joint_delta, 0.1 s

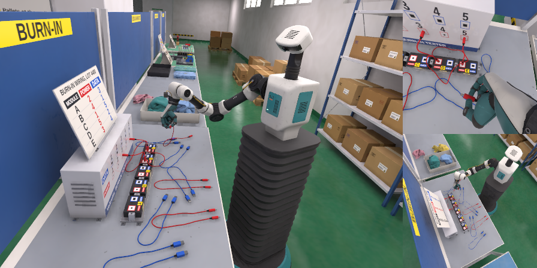R joints 24 39 108 47 -112 69, 457 -356 1022, -15 55 -82, 60 -60 -52, 1, tips 18 35 106, 18 56 108, 7 45 62, -10 43 55, -22 42 51. Torso joints 402. Base. Camera 956 802 1619, -46 -77 -44, -87 48 8

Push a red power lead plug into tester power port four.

R500501498501501499499t501507497i501492496m500500500r500499500l500500500 B540537460
